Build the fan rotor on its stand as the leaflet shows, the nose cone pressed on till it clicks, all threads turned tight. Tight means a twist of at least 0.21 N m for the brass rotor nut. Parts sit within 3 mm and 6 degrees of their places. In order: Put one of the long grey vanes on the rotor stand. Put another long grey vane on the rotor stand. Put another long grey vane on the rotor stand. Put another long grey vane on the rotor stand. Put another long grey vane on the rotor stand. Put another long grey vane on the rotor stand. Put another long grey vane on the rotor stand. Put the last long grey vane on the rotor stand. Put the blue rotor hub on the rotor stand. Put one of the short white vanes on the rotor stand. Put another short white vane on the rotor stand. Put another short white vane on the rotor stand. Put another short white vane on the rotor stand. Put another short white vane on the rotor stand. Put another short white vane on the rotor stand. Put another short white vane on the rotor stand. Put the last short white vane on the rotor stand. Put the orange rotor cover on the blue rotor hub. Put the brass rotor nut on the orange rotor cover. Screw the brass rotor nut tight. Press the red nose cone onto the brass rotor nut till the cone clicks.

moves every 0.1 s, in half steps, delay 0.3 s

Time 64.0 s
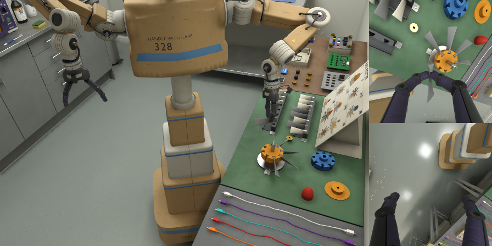C539 R396660485500600500599500511126t500426646i500574647e364567525 L579713502504597477523477406000t500506645i500491646e619626536

L474540432498462499500
L483552453500472500500
L491558472499480502500
L495556488497490501500
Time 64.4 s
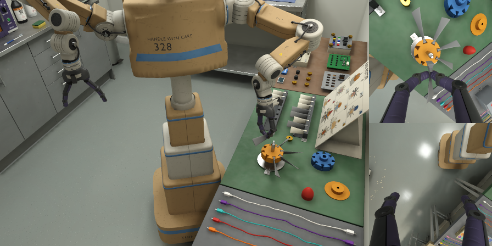C539 R396660485500600500599500511126t500426646i500574647e364567525 L571716482512597480553477419000t500506645i500491646e606625517

L500546500497496501500
L501532503
L502518504
L501506503500500500500
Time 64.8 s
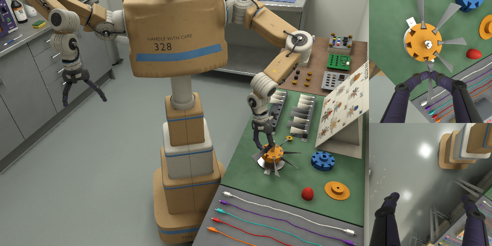C539 R396660485500600500599500511126t500426646i500574647e364567526 L569728474515597482565477428000t500506645i500491646e598633512

L501500503
hold
hold
hold
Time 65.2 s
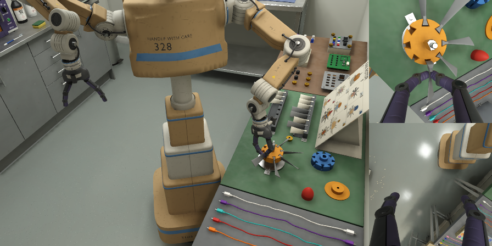C539 R396660485500600500599500511126t500426646i500574647e364567526 L569733475515597482566477428000t500506645i500491646e597636512

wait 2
L501498503500498500500
L502500501501494498500
L502504501501494498500
L502508501
L501508503
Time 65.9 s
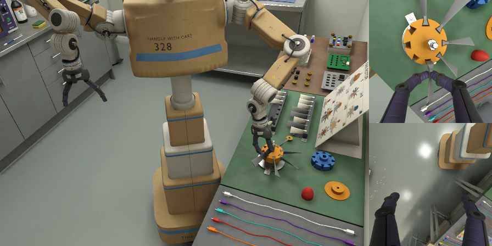C539 R396660485500600500599500511126t500426646i500574647e364567525 L569733475515597482566477429000t500506645i500491646e597636512

L502508504
L502508504
L502508504
L502510504
